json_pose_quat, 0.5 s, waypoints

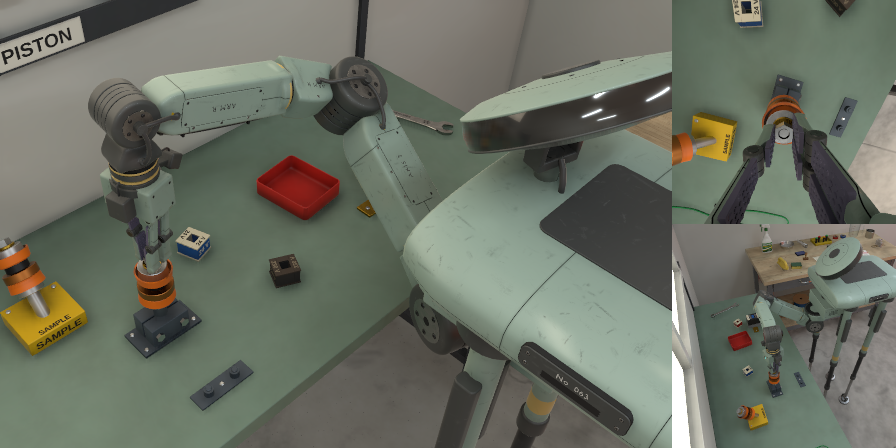R 585 285 181, 0 0 -100, -96 -29 0, 18. Base. Camera -133 660 978, 50 -53 -69, -70 -71 4
{"arm": {"position": [0.585, 0.285, 0.181], "rotation": [0.001, 0.802, -0.598, -0.001], "gripper": 0.018}, "base": [0.000, 0.000, 0.000]}

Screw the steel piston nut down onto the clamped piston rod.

{"arm": {"position": [0.585, 0.285, 0.182], "rotation": [0.000, 0.803, -0.597, -0.001], "gripper": 0.029}}
